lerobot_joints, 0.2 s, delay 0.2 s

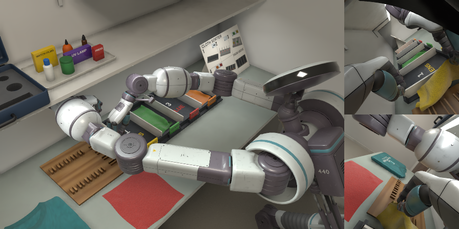R joints 118 0 -75 69 99 -60 -28, 743 357 148, -1 15 -99, -3 99 15, 0, tips 21 49 153, 30 66 155, 6 62 153. L joints 123 38 -78 38 129 -90 -86, 927 357 148, 5 -20 -98, -4 98 -20, 4, tips 20 -55 151, 30 -69 155, 6 -90 154. Torso joints 310. Base. Camera -143 965 1131, 53 -57 -63, -72 -69 2
{"right_j1.pos": 118.2, "right_j2.pos": 0.1, "right_j3.pos": -75.2, "right_j4.pos": 69.5, "right_j5.pos": 98.7, "right_j6.pos": -59.8, "right_j7.pos": -28.2, "right_grip.pos": 0, "right_thumb_x.pos": 21.4, "right_thumb_y.pos": 49.4, "right_thumb_z.pos": 152.7, "right_index_x.pos": 29.6, "right_index_y.pos": 65.8, "right_index_z.pos": 154.6, "right_middle_x.pos": 6.5, "right_middle_y.pos": 62.2, "right_middle_z.pos": 153.2, "left_j1.pos": 122.6, "left_j2.pos": 38.0, "left_j3.pos": -78.0, "left_j4.pos": 38.4, "left_j5.pos": 129.1, "left_j6.pos": -89.9, "left_j7.pos": -86.3, "left_grip.pos": 3, "left_thumb_x.pos": 20.1, "left_thumb_y.pos": -54.7, "left_thumb_z.pos": 151.1, "left_index_x.pos": 29.9, "left_index_y.pos": -68.7, "left_index_z.pos": 155.3, "left_middle_x.pos": 6.2, "left_middle_y.pos": -89.6, "left_middle_z.pos": 154.4, "t1.pos": 309.8, "forward.pos": 0.0, "left.pos": 0.0, "turn_left.pos": 0.0}

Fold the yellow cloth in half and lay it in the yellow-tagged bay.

{"right_j1.pos": 118.3, "right_j2.pos": 0.5, "right_j3.pos": -75.3, "right_j4.pos": 70.6, "right_j5.pos": 98.5, "right_j6.pos": -59.8, "right_j7.pos": -27.2, "right_grip.pos": 0, "right_thumb_x.pos": 24.7, "right_thumb_y.pos": 73.7, "right_thumb_z.pos": 142.7, "right_index_x.pos": 28.8, "right_index_y.pos": 48.6, "right_index_z.pos": 147.3, "right_middle_x.pos": 6.8, "right_middle_y.pos": 56.8, "right_middle_z.pos": 150.4, "left_j1.pos": 122.5, "left_j2.pos": 38.7, "left_j3.pos": -77.8, "left_j4.pos": 39.6, "left_j5.pos": 129.1, "left_j6.pos": -89.6, "left_j7.pos": -85.9, "left_grip.pos": 0, "left_thumb_x.pos": 20.5, "left_thumb_y.pos": -55.4, "left_thumb_z.pos": 150.9, "left_index_x.pos": 29.9, "left_index_y.pos": -63.3, "left_index_z.pos": 151.6, "left_middle_x.pos": 6.2, "left_middle_y.pos": -89.7, "left_middle_z.pos": 154.3, "t1.pos": 309.8, "forward.pos": -0.1, "left.pos": 0.0, "turn_left.pos": 0.0}
